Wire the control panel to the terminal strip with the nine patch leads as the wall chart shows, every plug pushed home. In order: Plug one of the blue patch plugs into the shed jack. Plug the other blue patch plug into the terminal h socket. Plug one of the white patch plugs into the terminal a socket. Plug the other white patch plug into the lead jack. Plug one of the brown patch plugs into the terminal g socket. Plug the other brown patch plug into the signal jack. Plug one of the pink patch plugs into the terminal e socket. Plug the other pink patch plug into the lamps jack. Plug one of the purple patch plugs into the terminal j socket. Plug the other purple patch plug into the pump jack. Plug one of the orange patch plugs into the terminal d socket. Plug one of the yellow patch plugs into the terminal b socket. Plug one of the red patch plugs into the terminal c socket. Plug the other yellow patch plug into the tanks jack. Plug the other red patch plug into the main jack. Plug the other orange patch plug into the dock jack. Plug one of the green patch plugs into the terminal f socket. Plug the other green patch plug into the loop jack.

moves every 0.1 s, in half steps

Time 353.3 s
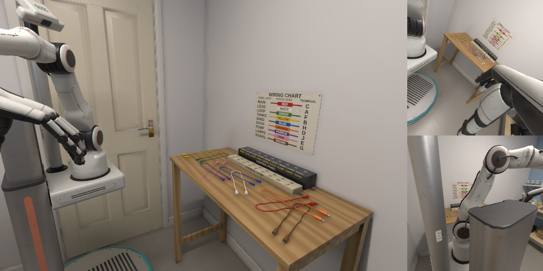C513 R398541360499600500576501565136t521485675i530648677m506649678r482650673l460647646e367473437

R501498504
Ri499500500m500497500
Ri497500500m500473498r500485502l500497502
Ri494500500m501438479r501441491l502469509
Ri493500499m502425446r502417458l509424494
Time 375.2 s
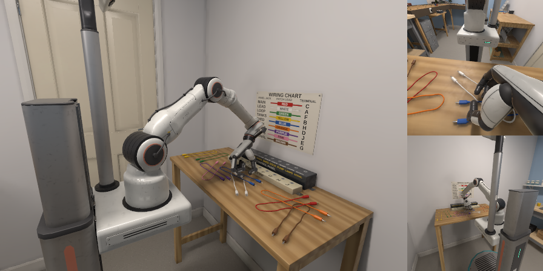C513 R557606478526587458405515472007t525546654i525587656m509562605r486557594l470556585e504499457

R504502489500494500500
R504502489498494499500
R504502489498494499500
R504502489501494498500
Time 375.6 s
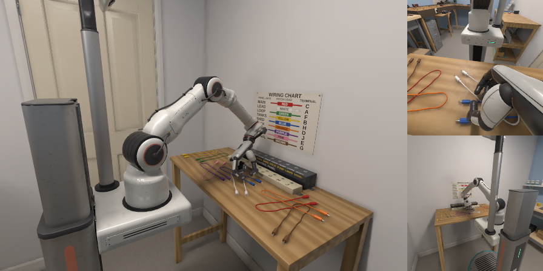C513 R558607476528587459407515468007t525546654i525587656m509562605r486557594l470556585e503498457

R504502489501494498500
R503502490500494500500
R503504490500492500500
R503506490498494499500
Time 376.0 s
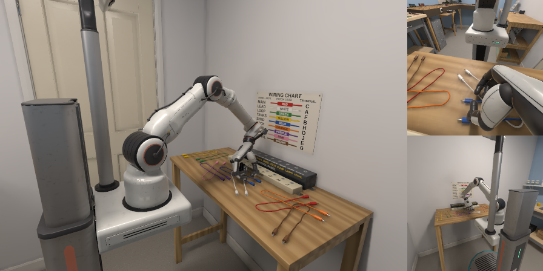C513 R559608474530587460408515463007t525546654i525587656m509562605r486557594l470556585e503497457

R503504490499494497500
R503504490501494498500
R503506490500494500500
R502508492
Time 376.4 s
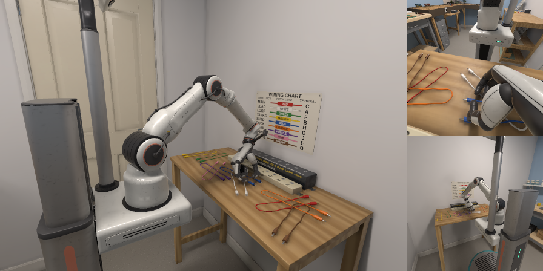C513 R560609473532586461410515459007t525546654i525587656m509562605r486557594l470556585e503497457

R500508496
R500508496
R500510496
R500510496
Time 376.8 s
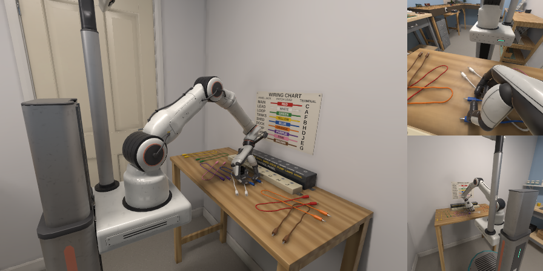C513 R560612472533586461410516459007t525546654i525587656m509562605r486557594l470556585e504498457

R499510497
R498510499
R498510499
R499498497
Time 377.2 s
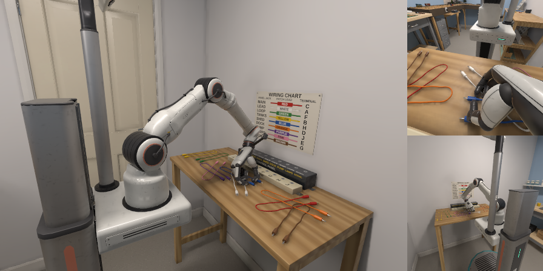C513 R560613472532586461410515459007t525546654i526587655m509562605r486557594l470556585e504499457

hold
Ri499500501
Ri499500501
hold
Ri499500501
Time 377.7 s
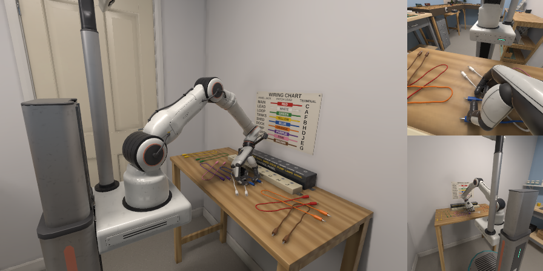C513 R560613472532586461410515459007t525546654i525587657m509562605r486557594l470556585e504499457

hold
R500502500
R500506500t500502500i500498500
Rt500505500i501495500
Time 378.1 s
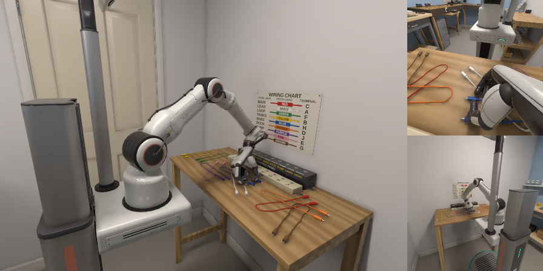C513 R560613472532586461410515459006t525546654i525587656m509561605r486557594l470556585e504499457

R500506500501500498500
Rt500504500i500496500
Ri500496501
Rt500503500i500496501
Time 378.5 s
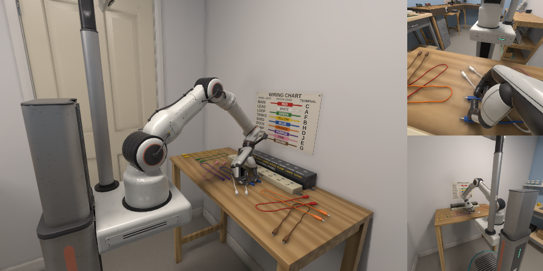C513 R560614472532586461410515459000t525551654i526581656m509561605r486557594l470556585e504499457

Rt500497500i500496501
Rt500501499i500498499r500500499
Rt500506498i500496498m500500497r500501496l501500497
Rt500505499i500498499m500500495r500500496l501500496
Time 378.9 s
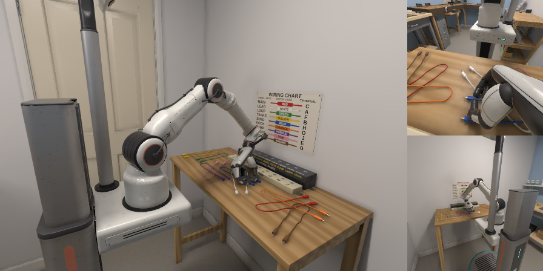C513 R560614472533586461410515459000t525551654i526579656m509561604r486557593l470556584e504499457

Rt500505498i500497499r500500496
Rt500505498i501496499m500500495r500500496l501501496
Rt500506497i501496498m500500496r500500496
Ri501495498m500500496r500501496l500501497
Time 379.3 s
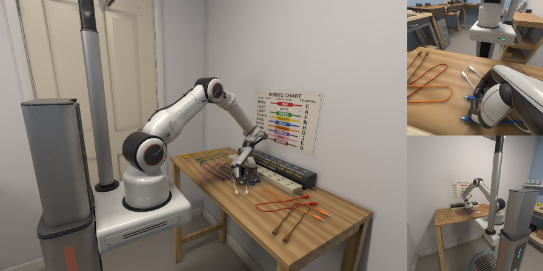C513 R560614473533586461410515459000t525552655i526579656m509562598r486557587l470557579e504499457

Rt500507497m500500496r500501497l500501497
R499500497i501494498m500500496r500501497l500501497
R499486497t500508496i501493497m500501496r500501497l500501497
R501468498
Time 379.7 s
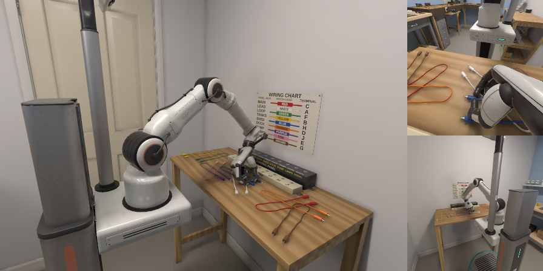C513 R560613473533586461410516459000t525552655i526579656m509562593r486558583l469558575e504499457

R505446503514506499500t500506497i501494497m500501497r499501497l500501498
R509434508529516499500t500504499i500497499m500501498r499502498l500501498
R516434512541522501500t500505498i500496498
R521444520547524503500i501495498r500502499
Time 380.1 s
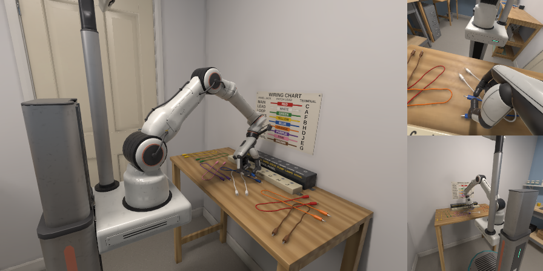C513 R562601475530592475407523471000t525552655i526579657m509563590r485560580l469559573e501489449

R524452522550526502500t500506497i501494497
R522458522550526502500t500507497i501493497r500501499
R523460523550526502500t500508496i501493496m500500499
R524464522550526502500t501508496i502492496
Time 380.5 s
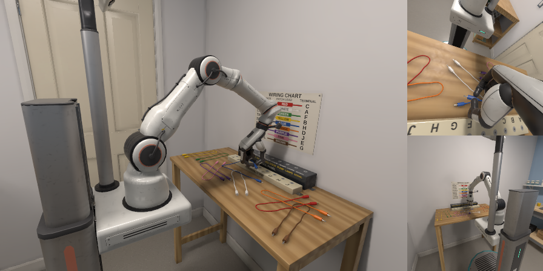C513 R567592482527596504404527499000t525552655i526579657m509564590r486561580l469559572e499481437

R524466522551528500500
R524466522550528498500
R523466523549528497500
R524466526549532497500
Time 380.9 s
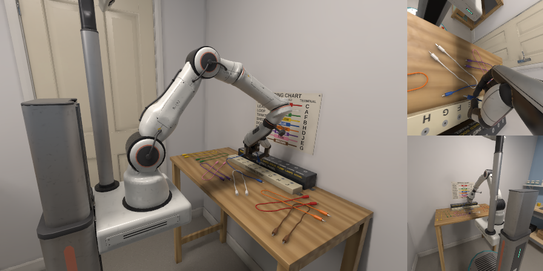C513 R572585489532589532407523528000t525552655i527579657m509564589r486561580l469559572e497476427

R526468530548534494500
R528470531546534493500
R529470534543536491500
R533470538540538487500
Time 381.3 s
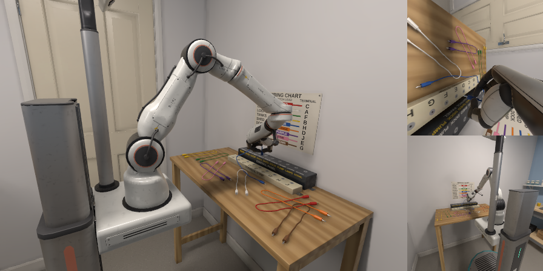C513 R579578497547574549419513558000t525552655i527579657m509563589r486561580l469559572e493472422

R539470547539540486500
R546472556535542484500
R554478565528540484500
R561484574523536486500
